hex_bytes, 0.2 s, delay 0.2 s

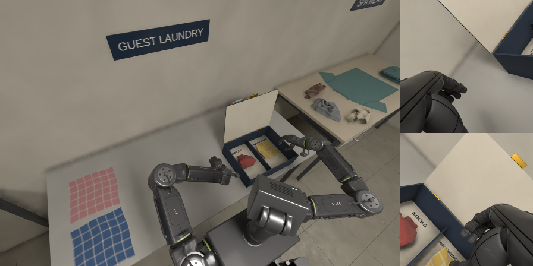R 536 854 625, -13 98 16, -60 -20 77, 34, tips 13 16 104, 18 63 106, 3 62 105, -10 63 102, -23 65 91. L 141 923 508, -3 98 17, 14 17 -98, 81, tips 12 9 104, 18 -87 105, 3 -87 105, -10 -88 102, -23 -86 87. Base. Camera 1116, 4 77 64, 100 -5 0

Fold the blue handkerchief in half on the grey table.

8008008008008008009328008008008008008008008008008008008008008008008018047FD80080080000080080080080080080080080080080080080080080080078AB247FB
